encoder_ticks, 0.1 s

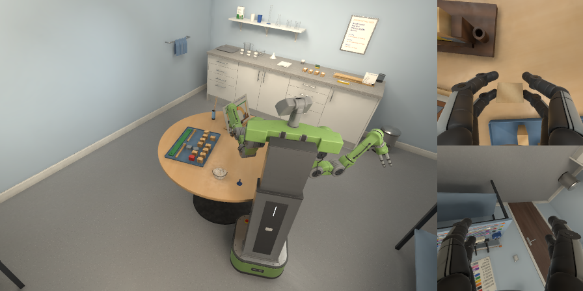R joints 70 8 67 77 129 137 68, 267 -711 343, 24 -66 -71, 94 -3 34, 126, tips 18 -74 147, 18 74 147, -18 74 147, -18 -74 147. L joints 23 27 61 17 69 -142 22, 588 349 123, 0 -25 -97, -97 24 -6, 39, tips 18 28 147, 18 -28 147, -18 -29 147, -18 29 146. Torso joints 609. Base. Camera -1183 252 1332, 79 11 -61, 18 -98 6
2848,2134,2815,2925,3514,3602,2818,126,18,-74,147,18,74,147,-18,74,147,-18,-74,147,2309,2352,2744,2241,2836,435,2302,39,18,28,147,18,-28,147,-18,-29,147,-18,29,146,609,0,0,2048

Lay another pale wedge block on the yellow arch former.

2848,2134,2815,2925,3514,3602,2818,126,18,-74,147,18,74,147,-18,74,147,-18,-74,147,2287,2351,2739,2263,2817,405,2234,40,18,28,147,18,-28,147,-18,-22,146,-18,22,145,609,0,0,2048
